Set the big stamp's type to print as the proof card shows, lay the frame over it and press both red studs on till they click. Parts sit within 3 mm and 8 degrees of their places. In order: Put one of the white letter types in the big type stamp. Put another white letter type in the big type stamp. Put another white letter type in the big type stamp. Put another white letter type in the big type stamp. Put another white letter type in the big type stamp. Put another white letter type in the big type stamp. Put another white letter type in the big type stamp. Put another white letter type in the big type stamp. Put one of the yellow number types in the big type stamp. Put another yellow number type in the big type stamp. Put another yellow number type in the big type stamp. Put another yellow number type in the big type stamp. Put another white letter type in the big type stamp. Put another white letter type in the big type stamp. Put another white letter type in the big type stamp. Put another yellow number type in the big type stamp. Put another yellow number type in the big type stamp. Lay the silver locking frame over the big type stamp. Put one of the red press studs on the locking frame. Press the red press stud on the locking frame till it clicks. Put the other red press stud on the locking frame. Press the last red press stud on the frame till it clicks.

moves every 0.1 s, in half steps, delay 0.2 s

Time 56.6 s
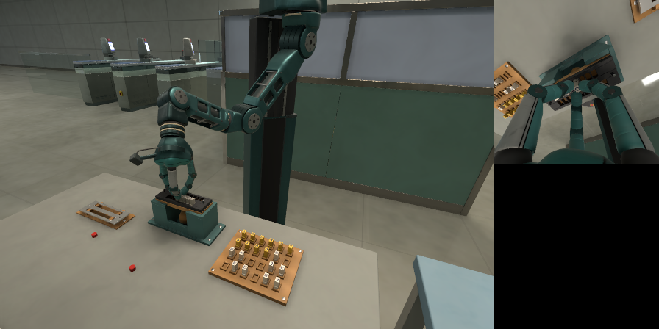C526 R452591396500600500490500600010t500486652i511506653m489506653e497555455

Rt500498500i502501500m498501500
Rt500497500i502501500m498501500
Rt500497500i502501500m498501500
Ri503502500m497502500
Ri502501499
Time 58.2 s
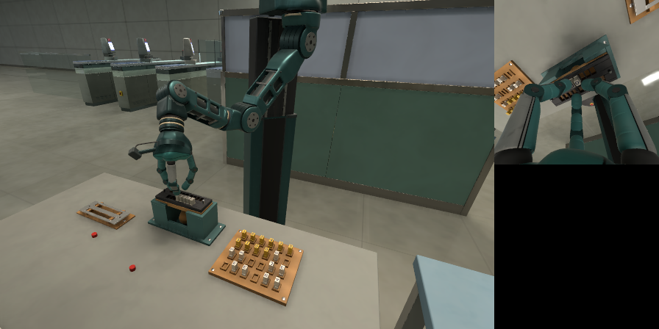C526 R452588396500600500490500600020t500482652i516509652m484509653e497554454

R545500479
R558500470501500502500
R574500464
R586502457
R591504456501500502500
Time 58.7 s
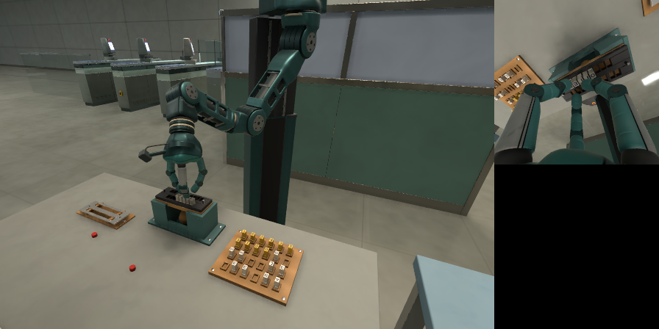C526 R463588390499600501490499600020t500482652i516509652m484509653e504558451

R589508456
R589514456501500502500
R586522457
R586528459499500502500
R584534459501500502500
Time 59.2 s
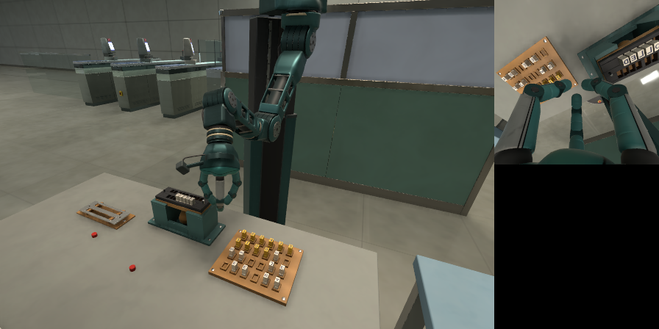C526 R485589379497600502491498600020t500482652i516509652m484509653e515561447

R583538460501500502500
R581536460
R572534466499500502500
R560526471
R545520479
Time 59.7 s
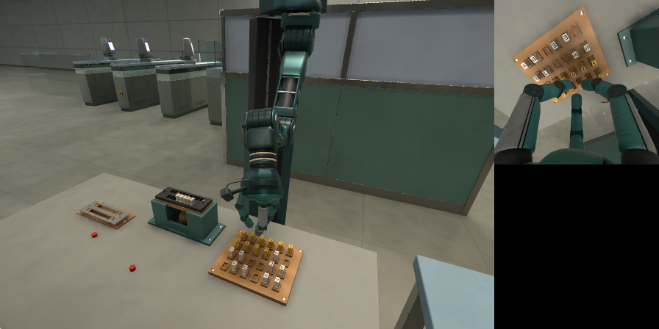C526 R510600367495600503491496599020t500482652i516509652m484509653e530562443

R531514486
R515506492499500502500
hold
R500500500
hold
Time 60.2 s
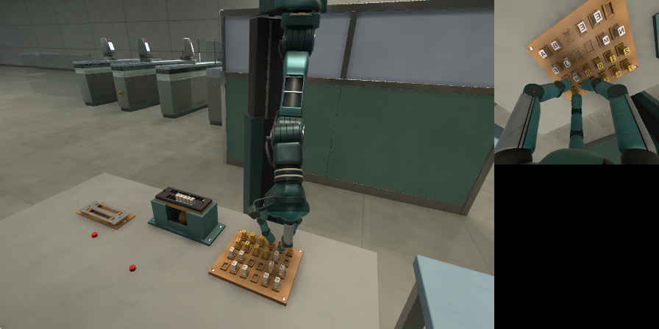C526 R519604363493600503491496599020t500482652i516509652m484509653e533562441

R499502502
R499510502
R500520500
R500526500
R500528500
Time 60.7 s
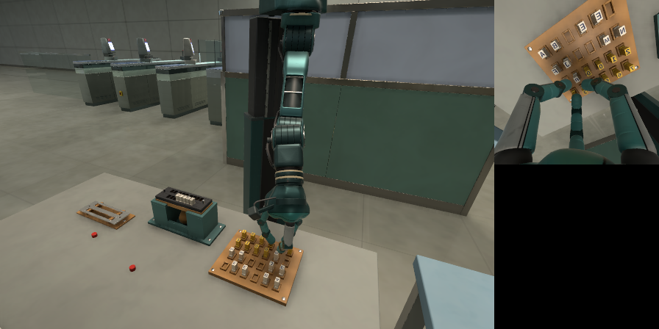C526 R519606363493600503491496600020t500482652i516509652m484509653e533562442

R500524500
R500520500
R500514500
R500510500
R500506500
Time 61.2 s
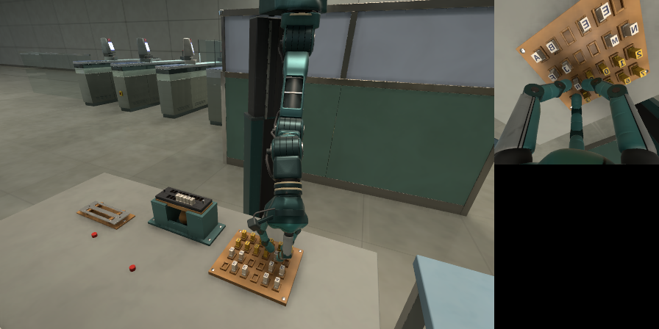C526 R519612363493600503491496599020t500482652i516509652m484509653e534563443

hold
hold
Rt500502500i498499500m503498499
Rt500504500i496498500m505497499
Rt500504500
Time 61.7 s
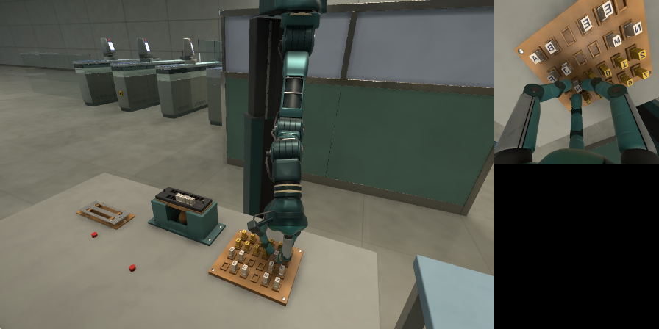C526 R519613363493600503491496599019t500482652i515509652m484509653e534563443

Rt500504500i496498500m504498500
Rt500504500i496498500m504498500
Rt500499500i499500500m501500500
Rt500503498i495497497m504498497
hold
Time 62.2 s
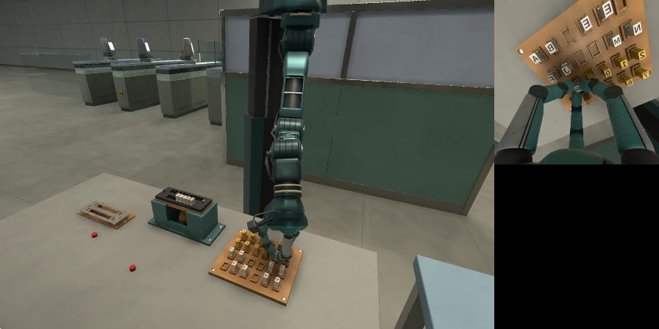C526 R519613363493600503491496600010t500486653i512507653m489506653e534563443

R500500500t500504499m504497498
Rt500504499
hold
hold
R500486500
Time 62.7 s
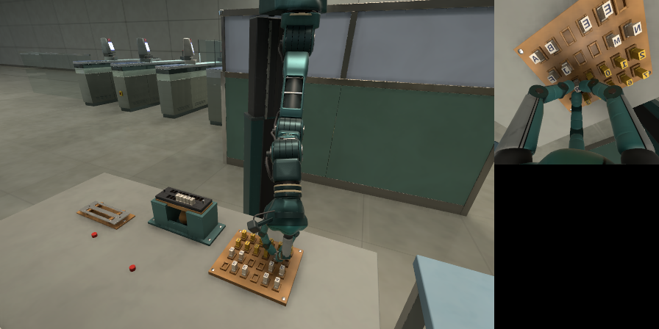C526 R519613363493600503491496599009t500487652i512507652m489506652e534563443

R498470501
R488458505
R474452512501500498500
R459444520
R445440527501500498500
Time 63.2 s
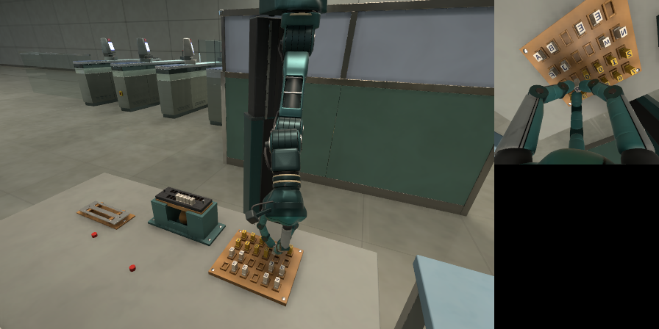C526 R516605364494600503491497600009t500487652i512507652m489506652e532562443

R430448535499500498500
R419454540
R414458543501500498500
R412458542501500498500
R412466542501500496500
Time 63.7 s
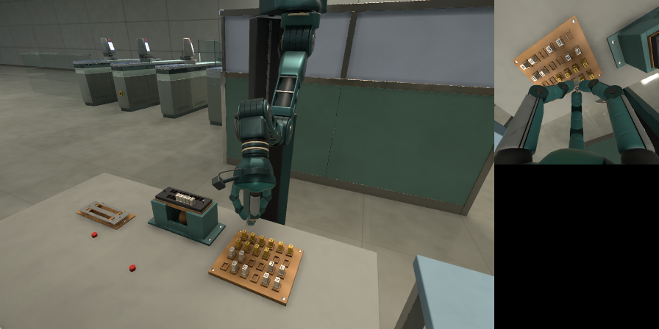C526 R497590374495600501491498600009t500487652i512507652m489506652e521561445

R412472542
R409478544501500498500
R409484546499500498500
R406492547
R407498545
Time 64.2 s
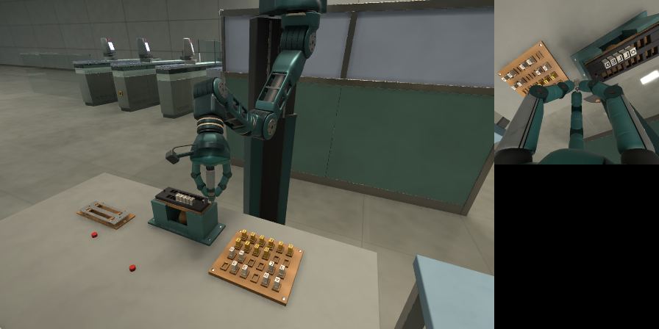C526 R475583384498600501491499600009t500487652i512507652m489506652e510558447

R419502538501500498500
R433506532499500498500
R452508524
R466512518
R483516510
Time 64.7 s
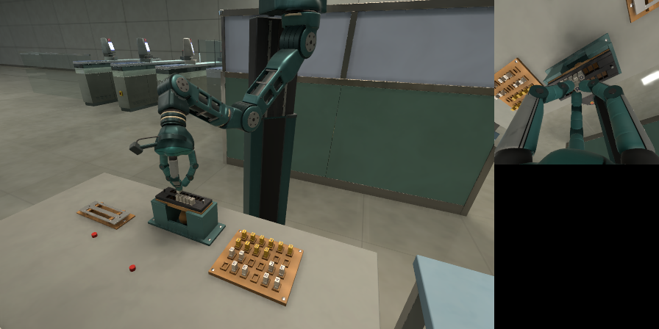C526 R453584395500600500491500600009t500487652i512507652m489506652e497553452

R495518503
R500516500
R501514498
R501510498
R502506501
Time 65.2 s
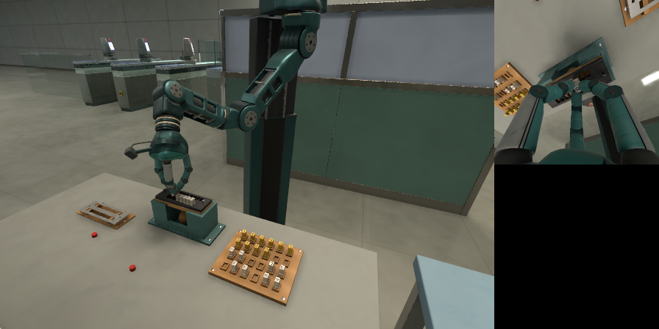C526 R449588397500600500490500600009t500487652i512507652m489506652e495553454

hold
hold
R500500500
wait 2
R500500500
R500502500
R502504501
R502506501
R500506500
